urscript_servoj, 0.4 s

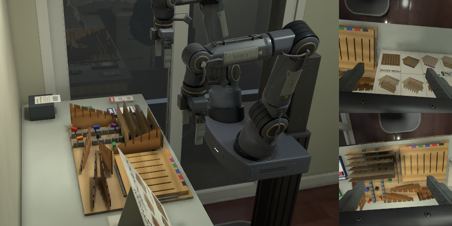R joints -35 14 4 82 -17 96 39, 370 -71 413, 0 0 -100, 0 100 0, 110. L joints 3 3 0 91 -20 85 -2, 389 333 345, 0 0 -100, 0 100 0, 110. Torso joints 588. Base. Camera 778 1371 987, -26 -84 -47, -96 28 4
servoj([-0.6125, 0.2459, 0.0690, 1.4392, -0.2881, 1.6801, 0.6820]) # right
rq_move(0) # right
servoj([0.0601, 0.0469, -0.0077, 1.5891, -0.3494, 1.4870, -0.0415]) # left
rq_move(0) # left
set_torso([0.588])
set_base([0.000, 0.000, 0.0000])

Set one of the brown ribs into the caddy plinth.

servoj([-0.6098, 0.2394, 0.0679, 1.4442, -0.2871, 1.6787, 0.6780]) # right
servoj([0.0560, 0.0441, -0.0042, 1.5923, -0.3517, 1.4887, -0.0340]) # left
set_base([0.018, 0.046, 0.0137])
